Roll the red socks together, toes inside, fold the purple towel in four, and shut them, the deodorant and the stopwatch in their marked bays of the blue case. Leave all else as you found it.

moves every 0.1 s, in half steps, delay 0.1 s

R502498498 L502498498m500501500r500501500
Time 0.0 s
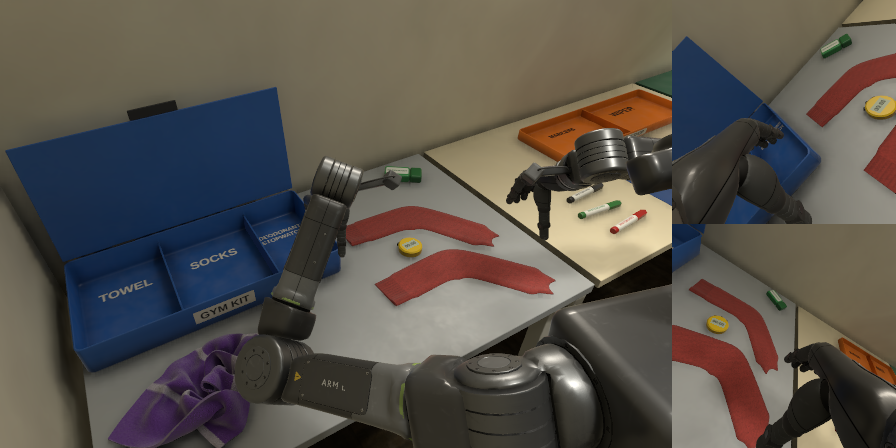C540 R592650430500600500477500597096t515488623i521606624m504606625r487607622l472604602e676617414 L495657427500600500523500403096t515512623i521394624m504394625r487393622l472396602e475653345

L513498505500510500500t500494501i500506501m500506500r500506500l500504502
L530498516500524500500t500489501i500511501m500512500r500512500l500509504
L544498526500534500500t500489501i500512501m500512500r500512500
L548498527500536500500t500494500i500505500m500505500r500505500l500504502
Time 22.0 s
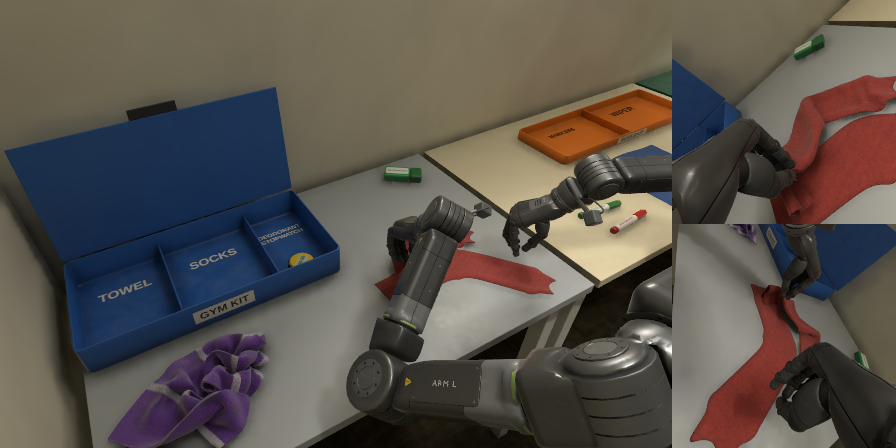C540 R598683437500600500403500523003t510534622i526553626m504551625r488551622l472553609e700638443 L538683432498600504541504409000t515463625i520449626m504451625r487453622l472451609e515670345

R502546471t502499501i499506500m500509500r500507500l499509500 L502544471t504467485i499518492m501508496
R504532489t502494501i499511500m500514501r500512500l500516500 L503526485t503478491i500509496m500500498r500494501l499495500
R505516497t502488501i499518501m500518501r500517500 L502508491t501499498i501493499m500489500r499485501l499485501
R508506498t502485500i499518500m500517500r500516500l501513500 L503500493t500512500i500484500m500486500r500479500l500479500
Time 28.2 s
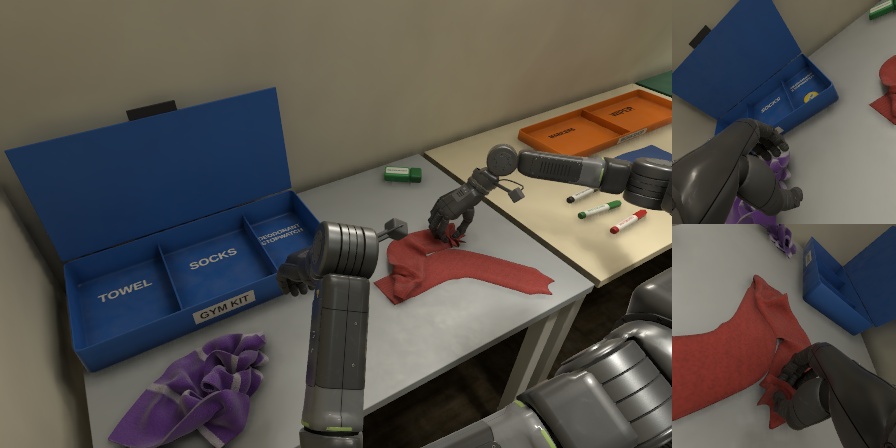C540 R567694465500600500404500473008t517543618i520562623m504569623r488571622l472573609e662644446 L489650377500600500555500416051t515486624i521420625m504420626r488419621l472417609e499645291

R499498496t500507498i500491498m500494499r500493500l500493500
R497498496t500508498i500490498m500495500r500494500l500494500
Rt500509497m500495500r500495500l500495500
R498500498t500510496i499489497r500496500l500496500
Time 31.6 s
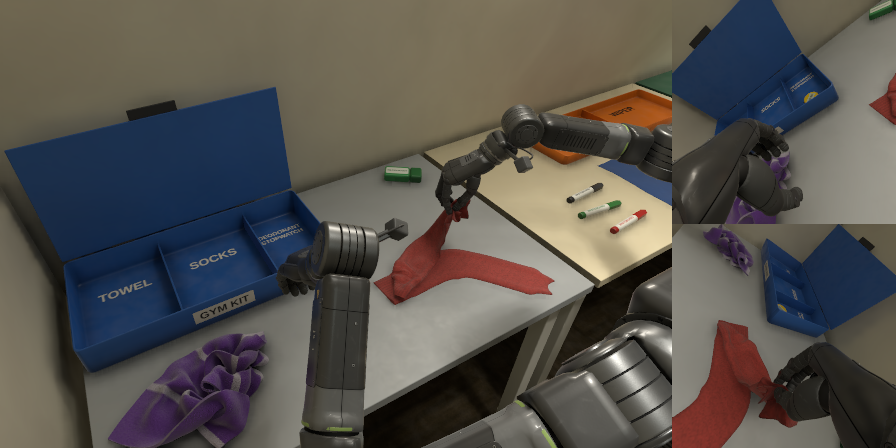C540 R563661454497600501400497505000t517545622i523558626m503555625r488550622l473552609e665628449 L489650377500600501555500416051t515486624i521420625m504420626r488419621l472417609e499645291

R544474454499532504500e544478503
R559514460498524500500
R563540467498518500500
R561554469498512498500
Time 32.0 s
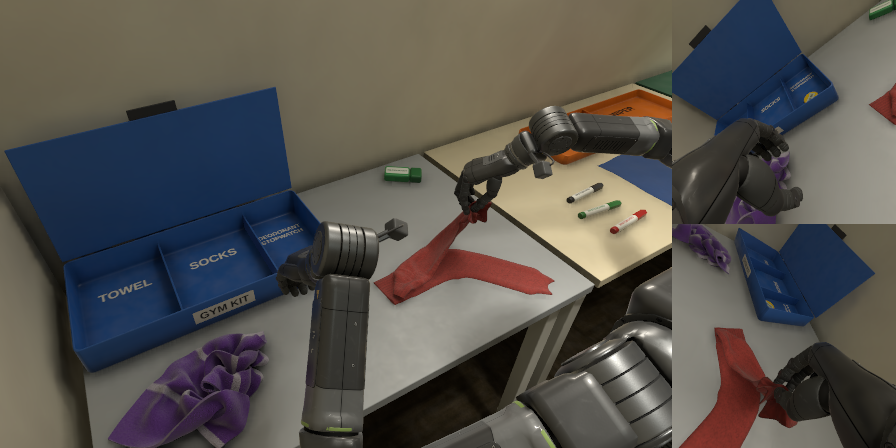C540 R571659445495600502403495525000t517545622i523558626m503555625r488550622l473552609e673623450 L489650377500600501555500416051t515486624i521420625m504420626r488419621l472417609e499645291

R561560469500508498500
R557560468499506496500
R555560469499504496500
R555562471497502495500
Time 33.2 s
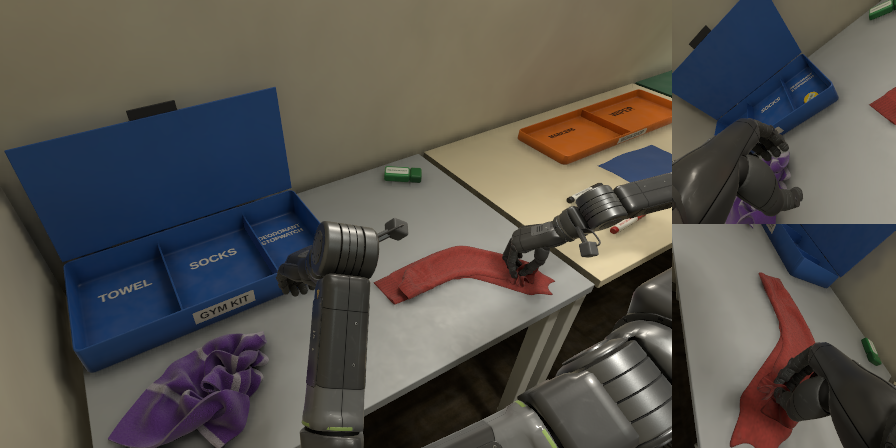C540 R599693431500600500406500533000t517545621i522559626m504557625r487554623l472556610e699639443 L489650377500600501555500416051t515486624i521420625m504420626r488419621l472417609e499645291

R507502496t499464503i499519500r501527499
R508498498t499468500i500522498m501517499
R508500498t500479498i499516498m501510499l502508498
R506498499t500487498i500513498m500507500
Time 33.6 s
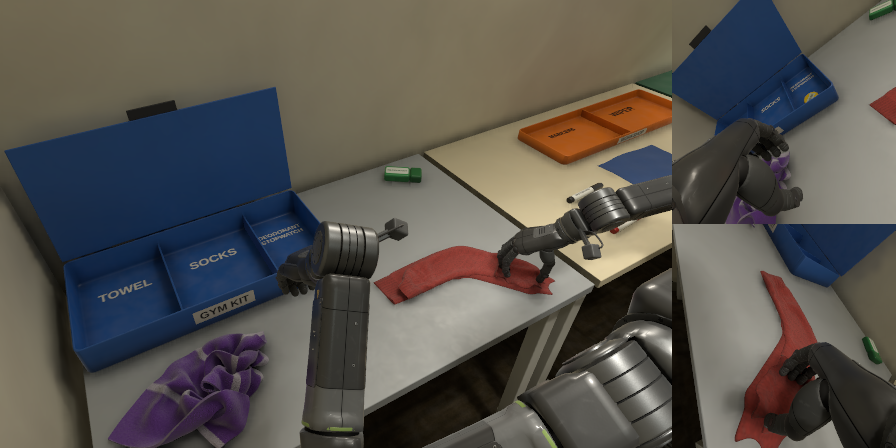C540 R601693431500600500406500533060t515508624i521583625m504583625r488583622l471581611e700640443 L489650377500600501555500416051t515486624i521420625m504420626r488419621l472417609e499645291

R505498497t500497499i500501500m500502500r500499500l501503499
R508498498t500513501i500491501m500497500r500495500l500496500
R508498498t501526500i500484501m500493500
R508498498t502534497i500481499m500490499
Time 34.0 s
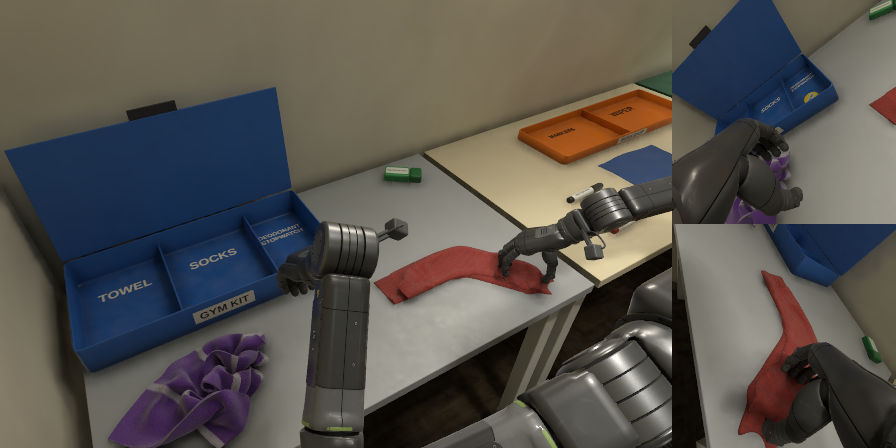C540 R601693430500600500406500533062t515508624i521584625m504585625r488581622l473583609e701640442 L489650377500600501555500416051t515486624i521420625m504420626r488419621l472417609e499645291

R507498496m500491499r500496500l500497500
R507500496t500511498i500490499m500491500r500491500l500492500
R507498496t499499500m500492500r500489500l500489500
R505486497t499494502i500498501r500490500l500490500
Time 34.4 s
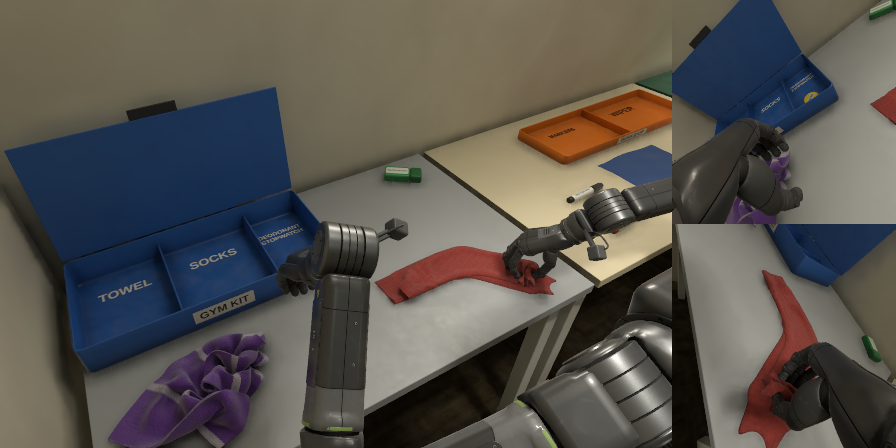C540 R603693430500600500406500533020t517535621i521566624m504573624r488573622l472576610e702640442 L489650377500600501555500416051t515486624i521420625m504420626r488419621l472417609e499645291

R504472499t499494502m500496500r500493500l500493500
R497462505500502500500t499495502m500498501l500495500
R490462510500506500500t500496501r500497500
R490474510500506500500t500494501i500505501m500502501r500506500l500507500
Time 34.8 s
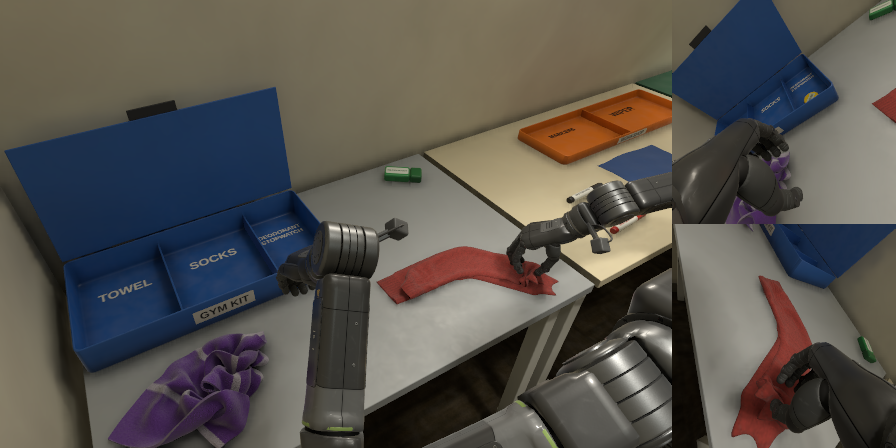C540 R602688430500600500406500534024t515528623i521566625m504568625r488565622l472566610e702638442 L489650377500600501555500416051t515486624i521420625m504420626r488419621l472417609e499645291

Rt500489501i500511501m500508501r500509500l501511500
Rt500485500i500515500m500513500r500515500l500515500
Rt500487500i500513500m500512500r500511500l501510500
Rr500510500l500507499
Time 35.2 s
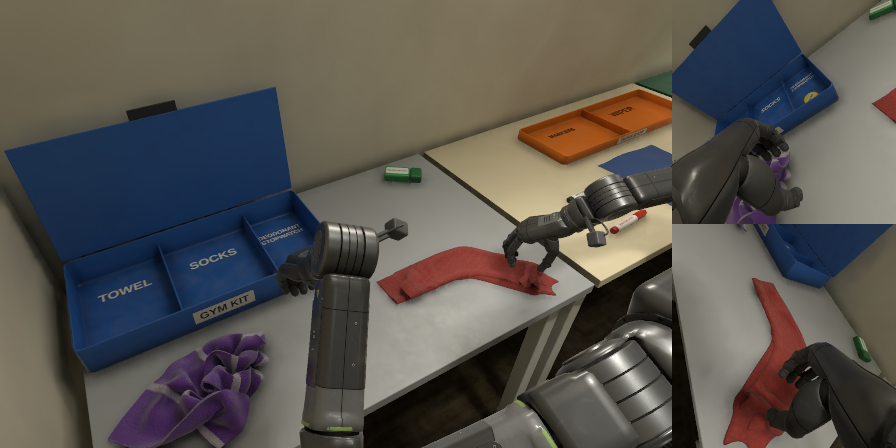C540 R601686431500600500407500536048t515515624i521578625m504578626r488576622l472579610e701637443 L489650377500600501555500416051t515486624i521420625m504420626r488419621l472417609e499645291

Rl500505499
Rt500501500i500498500m500499500r500501500l500502500
R504506497t500496500i500503500m500504500r500505499l500505500e502498500
R507520493500502500500i500504500l500502500e504506497
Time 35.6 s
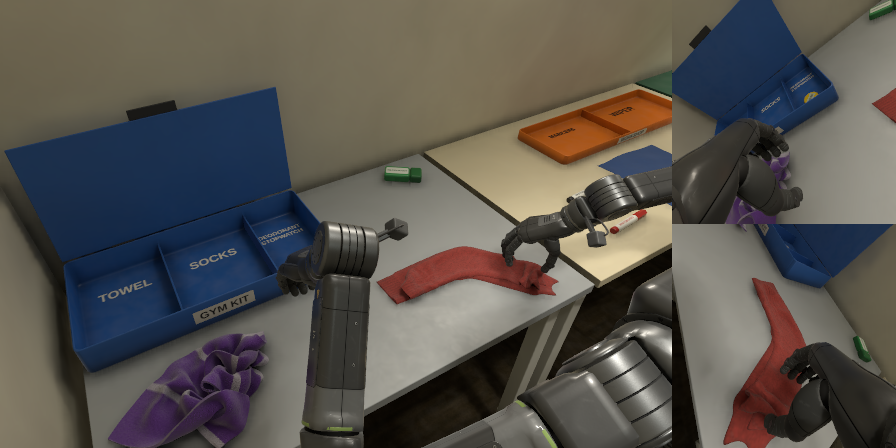C540 R601686431500600500407500536057t515511624i521582626m504583625r488583622l473585609e701637443 L489650377500600501555500416051t515486624i521420625m504420626r488419621l472417609e499645291

R509528492500504500500m500504500r500504500e503512495
R507528495l500501500e503516495
R504524499l500501500e502512498
R502522500t500502500m500499500l500501500
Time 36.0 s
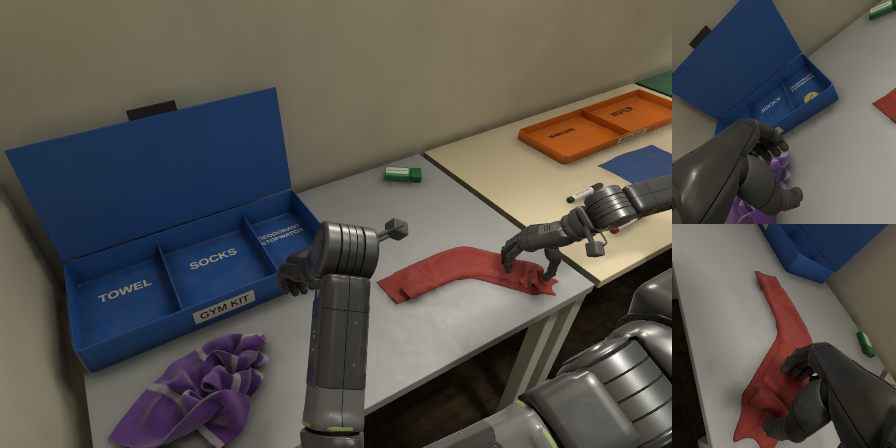C540 R602691430500600500407500538065t515507624i521587626m504587625r488588622l472588609e701638442 L489650377500600501555500416051t515486624i521420625m504420626r488419621l472417609e499645291

R500516500t500504500r500495500l500496500
R498508500t500508500i500497500m500498500r500494500l500495500
R498504500t501516499i500492500m500496500r500494500
R498504500t501524497i500488499m500493499r500496500l500497500
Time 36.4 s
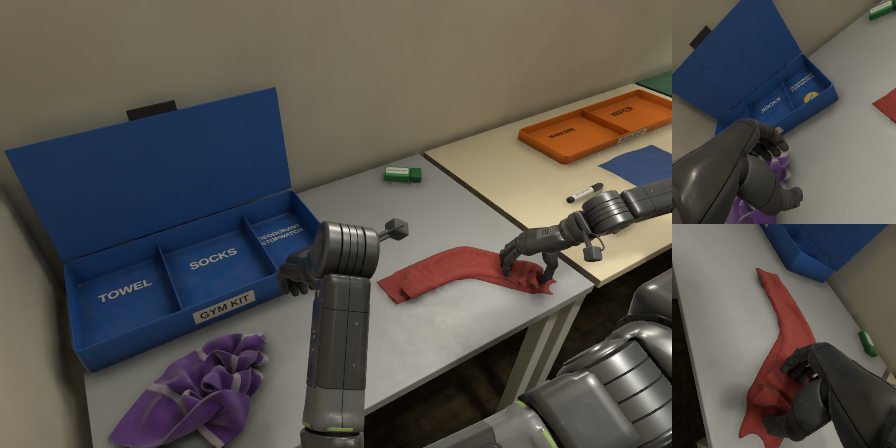C540 R602694431500600501407500538058t515512624i521585625m504585625r488583622l473584609e701640442 L489650377500600501555500416051t515486624i521420625m504420626r488419621l472417609e499645291

R498504500t502527494i500484498m500491499r500496500l500496500
R498504502t501518496i500486498m500491499r500493500l500493500
R498504500t500507499m500492500r500491500l500491500
R498502500t499497502i500496500r500491500l500492500
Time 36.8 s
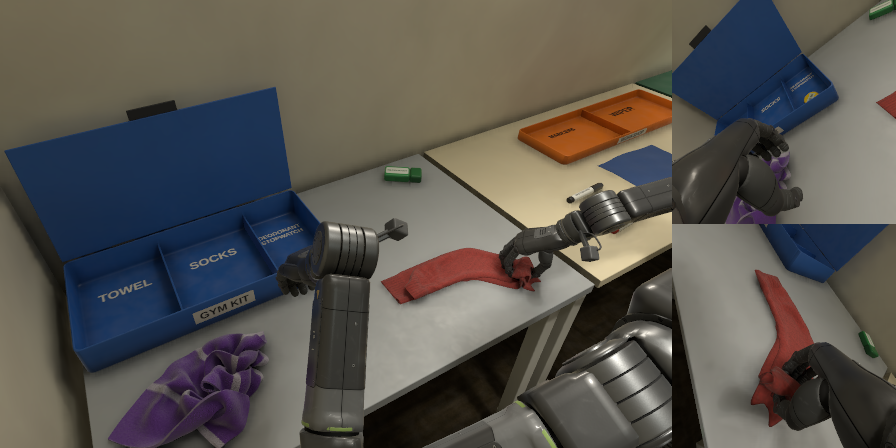C540 R601694431500600500407500538018t517539620i521569624m504574624r488576622l472578609e700640442 L489650377500600501555500416051t515486624i521420625m504420626r488419621l472417609e499645291

R498502500t499494503i500499501r500495500
Rt499491503i500501501m500499501r500499500l500499500
R498502500t499488503i500503502m500500502r500501500l500501500
R498502502t499492502m500502501r500499500l500499500
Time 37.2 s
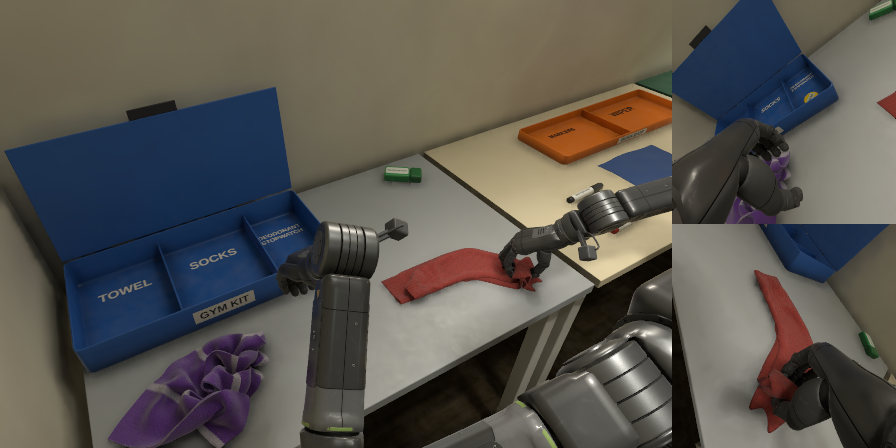C540 R600694431500600500407500538021t516532623i521567624m504570624r488570622l472572609e699640443 L489650377500600501555500416051t515486624i521420625m504420626r488419621l472417609e499645291

R498504502t499497501m500502501r500497500l500497500
R498504502t500505499i501500500m500501500r500495500l500495500
R498504502t501512497i500497499m500498500
R496504503t502518495i500493498m500496499
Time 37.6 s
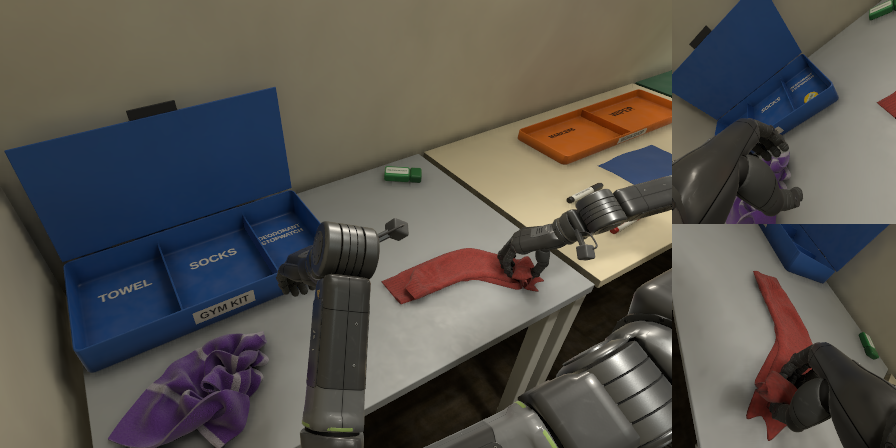C540 R599694432500600500407500538024t515530624i521566625m504570624r488566622l472568609e698640443 L489650377500600501555500416051t515486624i521420625m504420626r488419621l472417609e499645291

R496504501t502524491i500489497m500494499
R498502500t502520492i500489497m500494499r500499500l500499500
R498502500t502516493i500489497m500495499r500498500l500498500
R498502500t502517493i499489497m500495499r500497500l500497500
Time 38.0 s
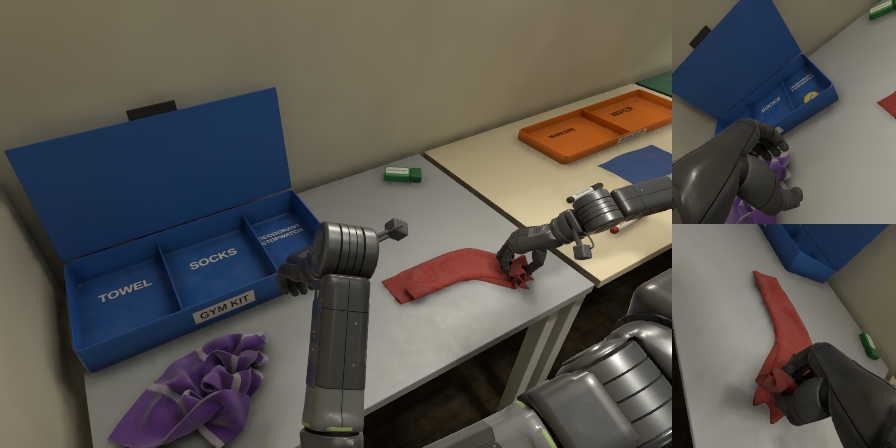C540 R598694432500600500407500538006t516543620i521562624m504565623r488565622l472567609e697641443 L489650377500600501555500416051t515486624i521420625m504420626r488419621l472417609e499645291

R498502500t502518492i499488497m500495499r500497500l500497500
R498502502m500495499r500497500l500497500
R496502503t502519491i500487496m500494499r500497500
R496504503t502520491i500486496l500498500
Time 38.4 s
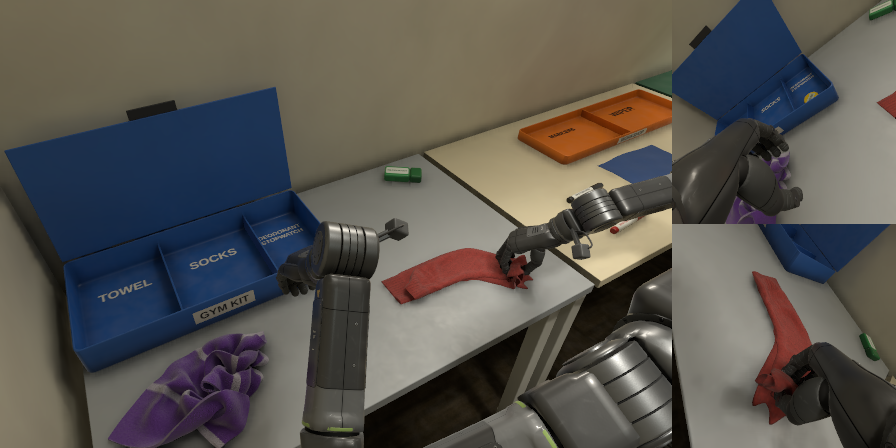C540 R597694432500600500407500538005t516542621i521561624m504563624r488561622l472563609e697641444 L489650377500600501555500416051t515486624i521420625m504420626r488419621l472417609e499645291

R496504503
Rt502521490i499486495m501494498r500498500l500498500
R498504500t502522490i499486495m501493498
hold
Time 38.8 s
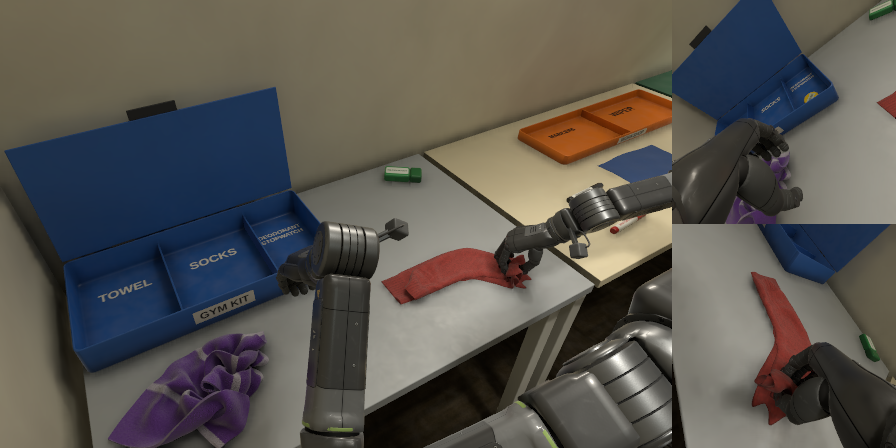C540 R596694433500600500407500538005t517542622i521561625m504562624r488559622l472561609e696641444 L489650377500600501555500416051t515486624i521420625m504420626r488419621l472417609e499645291

R496488503
R489462506i499485494r500498499l500499500
R481440508t502522489i499484494m500493497
R481430506
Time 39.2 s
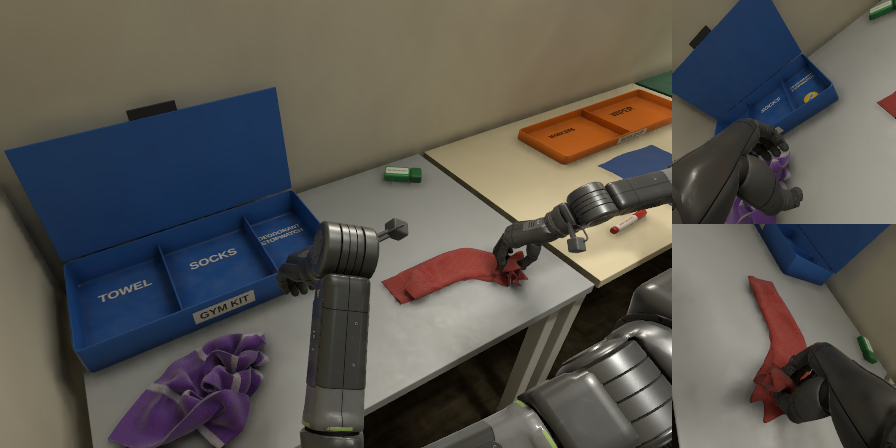C540 R594689434500600500407500538004t517543622i521561625m505562625r488558622l472560609e694639445 L489650377500600501555500416051t515486624i521420625m504420626r488419621l472417609e499645291

R487446505
R496474501
hold
hold
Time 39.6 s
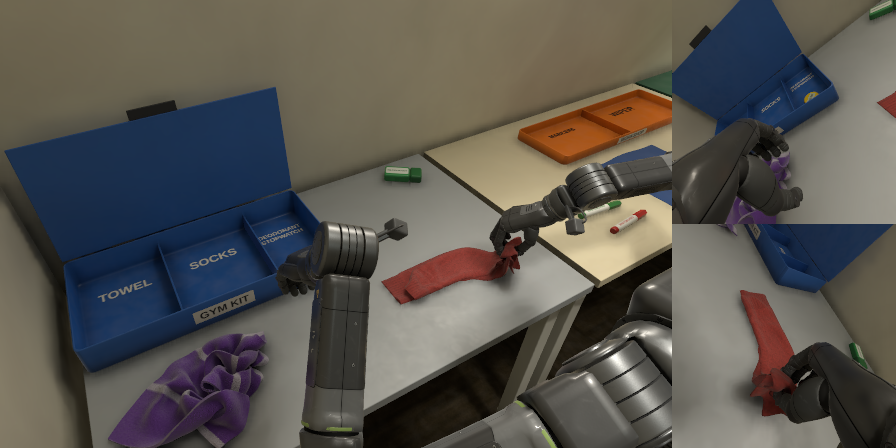C540 R592681434501600500407501538004t517543622i522561625m504562624r488558621l472559609e691635446 L489650377500600501555500416051t515486624i521420625m504420626r488419621l472417609e499645291

hold
R502498500
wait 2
R485464507e483476507
R470428512e466458513
R466402515e462446514
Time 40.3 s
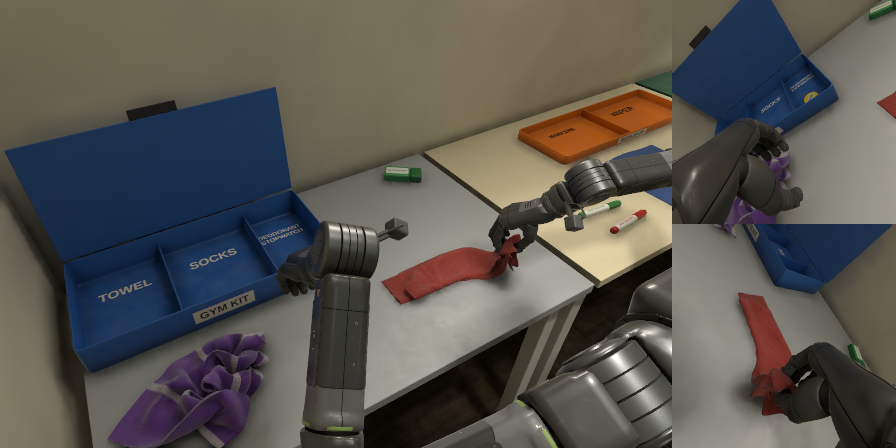C540 R590677436500600500407500538004t517543622i522561625m504562624r488558621l472559609e690634447 L489650377500600501555500416051t515486624i521420625m504420626r488419621l472417609e499645291

R478404511e471450510
R499398504e489448504
R516394499e504448501
R528394496e514446497
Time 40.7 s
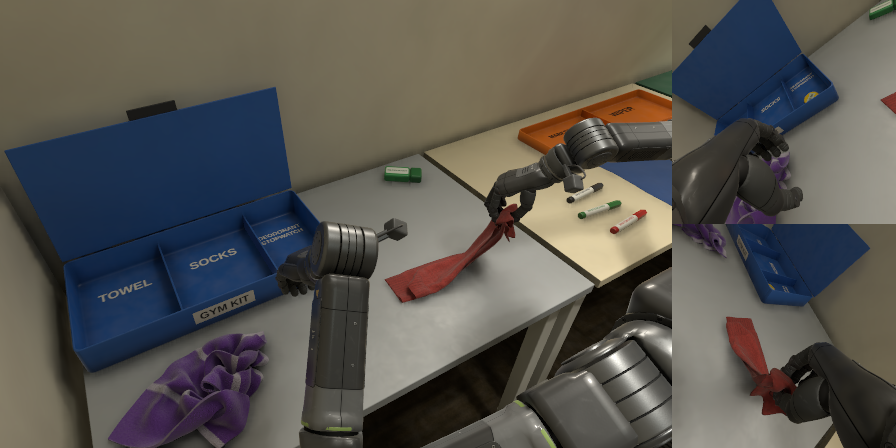C540 R586657437500600500407500538004t517543622i522561625m504562624r488558621l472559609e684623449 L489650377500600501555500416051t515486624i521420625m504420626r488419621l472417609e499645291

R532396496
R532396496
R533400493500502500500
R539408492500506502500
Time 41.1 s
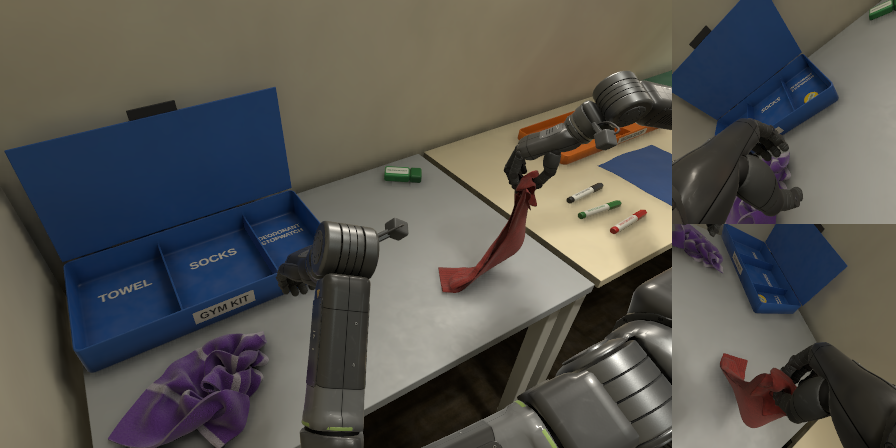C540 R592636436500600500407500538004t517543622i522561625m504562624r488558621l472559609e687612448 L489650377500600501555500416051t515486624i521420625m504420626r488419621l472417609e499645291

R547418491501510504500
R553434487501514504500
R556446487503518504500
R558452486503522504500e541470482
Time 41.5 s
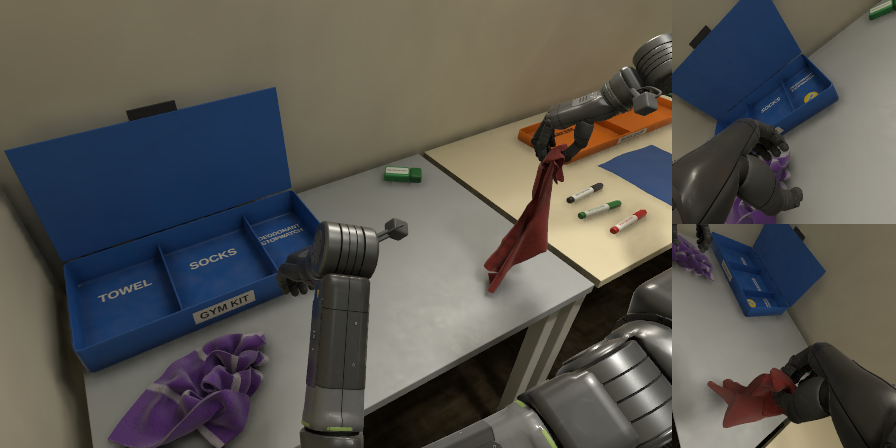C540 R601620434498600501411497545004t517543622i522561625m504562624r488558621l472559609e692605446 L489650377500600501555500416051t515486624i521420625m504420626r488419621l472417609e499645291

R555464487503520504500
R531504494501512504500
R505550503500504502500
R475576519
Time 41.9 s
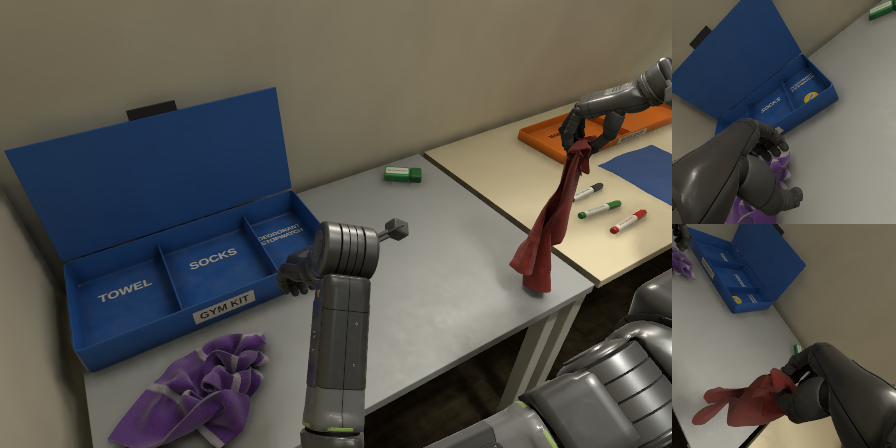C540 R610617433495600503417494555004t517543622i522561625m504562624r488558621l472559609e700602443 L489650377500600501555500416051t515486624i521420625m504420626r488419621l472417609e499645291

R457576531502500502500
R442570538503500505500
R439566541503500505500
R437564543503500505500t502522489e460530514
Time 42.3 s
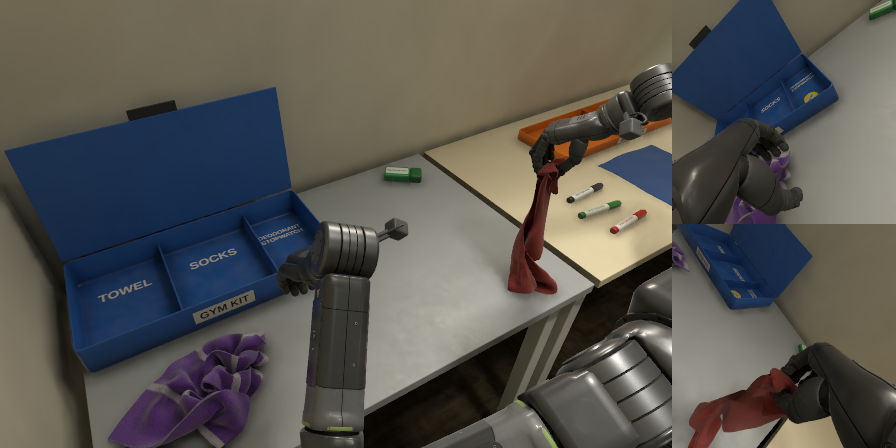C540 R600633439494600504417492555004t517543622i522561625m504562624r488558621l472559609e697610445 L489650377500600501555500416051t515486624i521420625m504420626r488419621l472417609e499645291

R437564543505500505500
R437564543505500507500
R437564543505500507500
R435564544504502507500
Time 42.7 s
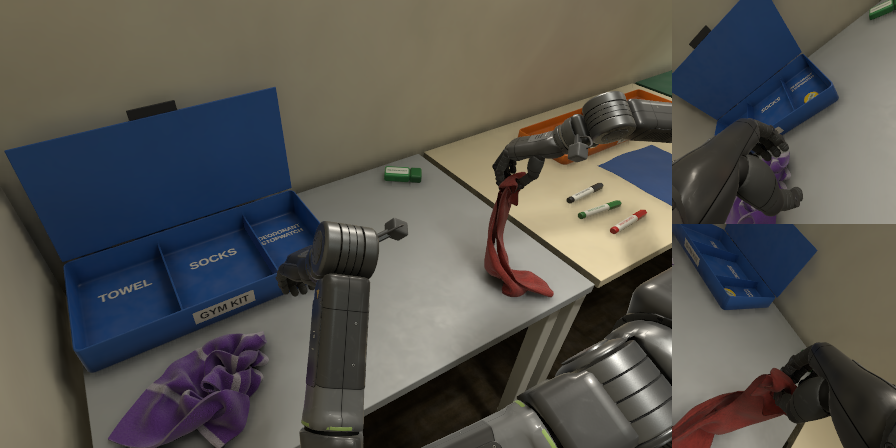C540 R586646448490599507417488555004t516543622i522561625m504562625r488558621l472559609e689617448 L489650377500600501555500416051t515486624i521420625m504420626r488419621l472417609e499645291

R435564544504502507500
R437564543505500507500
R438564545505500507500e451534502
R436564546
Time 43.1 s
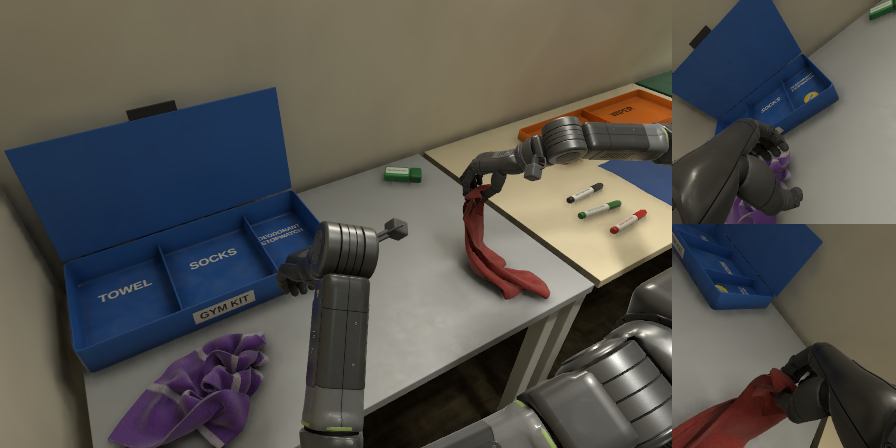C540 R573660457487599509418484554004t516543622i522562625m504562625r488558621l472559609e679625450 L489650377500600501555500416051t515486624i521420625m504420626r488419621l472417609e499645291

R436564546503500505500l500499500
R435564544505500507500
R437564543505500507500
R437562543505500507500
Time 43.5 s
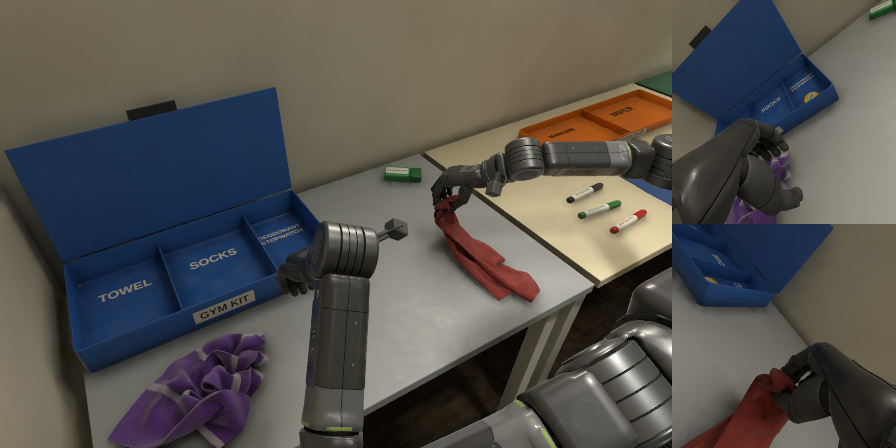C540 R559674467483598511418480554004t516543622i522562625m504562625r488558621l472559609e668633449 L489650377500600501555500416051t515486624i521420625m504420626r488419621l472417609e499645291

R443560542506500509500
R478544523512502518500m500492497e492540489
R516526501518502527500
R540514488521500533500
